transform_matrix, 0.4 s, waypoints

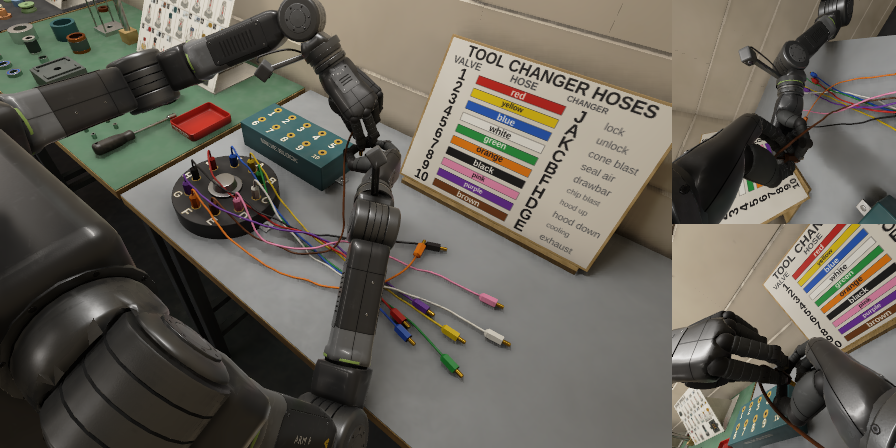R 552 -20 164, 31 94 -11, 95 -32 -6, 4, tips 18 33 107, 18 58 107, 7 44 63, -10 43 56, -22 42 51. L 544 -31 189, 32 -11 -94, 31 95 0, 9, tips 15 -33 124, 24 -56 126, 6 -57 125, -10 -43 56, -22 -42 51. Base. Camera 17 -406 645, 53 43 -73, 64 -77 0
right matrix: 0.090 0.947 0.310 0.552 0.087 -0.317 0.944 -0.020 0.992 -0.059 -0.111 0.164; gripper: 0.004; thumb: 0.018 0.033 0.107; index: 0.018 0.058 0.107; middle: 0.007 0.044 0.063; ring: -0.010 0.043 0.056; little: -0.022 0.042 0.051
left matrix: -0.894 0.309 0.323 0.544 0.290 0.951 -0.107 -0.031 -0.341 -0.002 -0.940 0.189; gripper: 0.009; thumb: 0.015 -0.033 0.124; index: 0.024 -0.056 0.126; middle: 0.006 -0.057 0.125; ring: -0.010 -0.043 0.056; little: -0.022 -0.042 0.051
base: 0.000 0.000 0.000

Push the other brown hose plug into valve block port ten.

right matrix: 0.091 0.946 0.310 0.552 0.086 -0.318 0.944 -0.021 0.992 -0.059 -0.111 0.164; gripper: 0.010; thumb: 0.017 0.026 0.106; index: 0.017 0.067 0.107; middle: 0.007 0.044 0.071; ring: -0.010 0.041 0.061; little: -0.021 0.040 0.055
left matrix: -0.894 0.309 0.325 0.545 0.290 0.951 -0.107 -0.031 -0.342 -0.002 -0.940 0.189; gripper: 0.000; thumb: 0.017 -0.044 0.120; index: 0.022 -0.048 0.123; middle: 0.006 -0.053 0.124; ring: -0.011 -0.043 0.056
